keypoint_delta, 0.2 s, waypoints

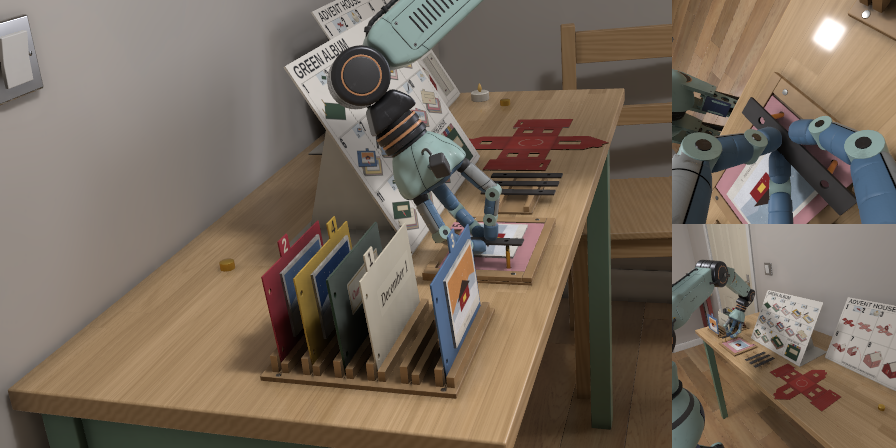R 132 455 1099, 53 83 -19, -78 56 26, 12, tips 0 -11 143, 15 5 145, -15 4 145. Base. Camera 503, -4 35 93, 99 11 0

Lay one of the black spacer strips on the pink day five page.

R501503499491506503509493497t500500500i490498496m510498496
